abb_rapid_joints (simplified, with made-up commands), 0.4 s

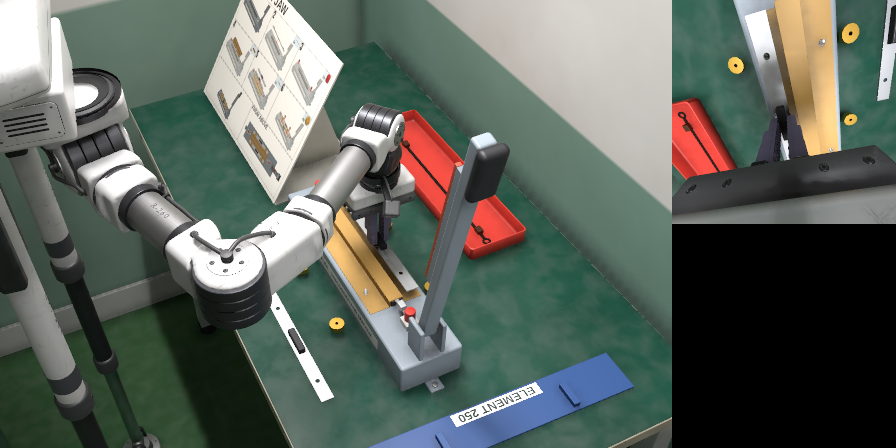R joints 70 90 -89 118 -89 91 -51, 663 -83 92, 0 0 -100, -99 -16 0, 11. Torso joints 578. Base. Camera 359 -1028 1055, 17 71 -69, 96 -27 -3
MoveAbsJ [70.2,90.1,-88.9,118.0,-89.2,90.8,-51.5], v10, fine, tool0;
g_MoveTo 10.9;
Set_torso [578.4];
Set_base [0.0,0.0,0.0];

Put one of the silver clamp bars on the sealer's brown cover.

MoveAbsJ [70.2,89.2,-90.5,118.0,-90.7,89.8,-51.5], v40, fine, tool0;
g_MoveTo 6.8;
